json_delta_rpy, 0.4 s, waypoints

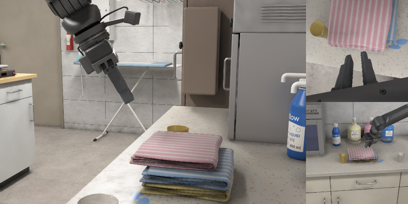R 600 -333 167, 21 -45 -87, -93 -35 -4, 18. Camera -72 -561 278, 95 25 -17, 25 -97 1

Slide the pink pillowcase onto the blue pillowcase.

{"arm": {"position": {"x": 67.5, "y": 6.5, "z": -38.3}, "rotation": {"roll": 1.5, "pitch": -10.3, "yaw": -12.9}, "grip": 0.00}}
